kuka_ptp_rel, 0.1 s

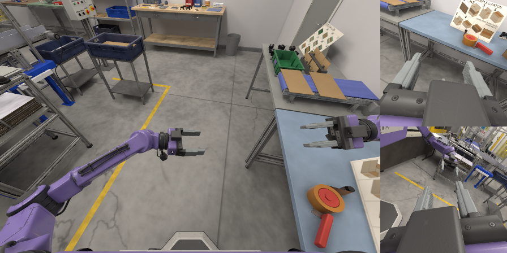R joints 144 101 41 97 21 -113 -83, 400 -359 346, -3 99 -14, 81 11 57, 44. L joints 40 45 125 115 -61 -39 -41, 460 -35 228, 12 -97 -21, -99 -12 1, 80. Torso joints 839. Base. Head 0 49. Camera 137 0 692, 66 0 -75, 0 -100 0

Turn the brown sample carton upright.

R: PTP_REL {A1 -0.01, A2 -1.07, A3 -0.88, A4 -0.77, A5 0.52, A6 0.27, A7 -0.91}
L: PTP_REL {A1 0.09, A2 -0.46, A3 0.04, A4 -0.84, A5 0.46, A6 -0.42, A7 -0.30}
SET_base({forward -25.9, left 0.0, turn_left -0.04})
